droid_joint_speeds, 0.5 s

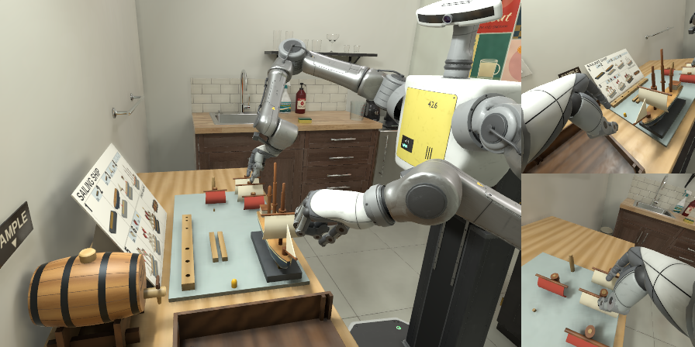R joints 101 57 -119 113 -116 81 -5, 571 -308 113, 37 2 -93, 7 -100 0, 24, tips 14 23 134, 17 79 135, 7 47 80, -11 43 71. L joints 3 66 4 134 76 -52 24, 531 309 218, 14 -45 -88, -88 35 -32, 18, tips 15 -27 135, 17 -75 136, 7 -47 80, -11 -43 71. Torso joints 752. Base. Camera 721 843 536, -15 -93 -34, -99 15 2

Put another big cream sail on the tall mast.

[-0.01, -0.01, 0.00, -0.01, -0.01, 0.00, 0.01, 0.77, 0.000, 0.000, 0.000, 0.000, 0.000, 0.000, 0.000, 0.000, 0.000, 0.000, 0.000, 0.000, 0.00, 0.00, 0.00, 0.00, 0.00, 0.00, 0.00, 0.83, 0.000, 0.000, 0.000, 0.000, 0.000, 0.000, 0.000, 0.000, 0.000, 0.000, 0.000, 0.000, 0.000, 0.000, 0.000, 0.000]
